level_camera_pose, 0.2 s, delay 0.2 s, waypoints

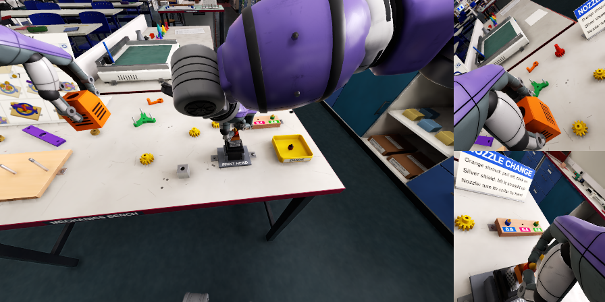R 24 283 310, 5 100 7, 61 -9 79, 3, tips 18 33 107, 18 59 108, 7 44 65, -10 41 57. L -281 171 266, 0 100 0, 12 0 -99, 45, tips 16 -18 125, 24 -78 126, 6 -78 125, -10 -44 55. Camera 378, 0 75 66, 100 0 0
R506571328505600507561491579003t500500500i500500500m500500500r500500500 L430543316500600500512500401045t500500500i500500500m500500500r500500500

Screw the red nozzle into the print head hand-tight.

R506571327508600501599492509000t500509496i502492496m500501498r500500499 L430543316500600500512500401029t502481496i499510499m500509498
